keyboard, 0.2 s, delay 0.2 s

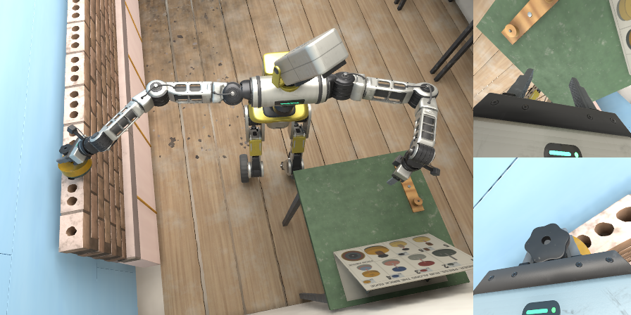R -722 1129 485, -90 42 -10, 6 34 94, 36. L 590 1199 418, 0 100 1, -63 1 -78, 72. Base. Camera 1401, -3 92 38, 100 3 0

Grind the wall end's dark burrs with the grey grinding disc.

R> a1 x10
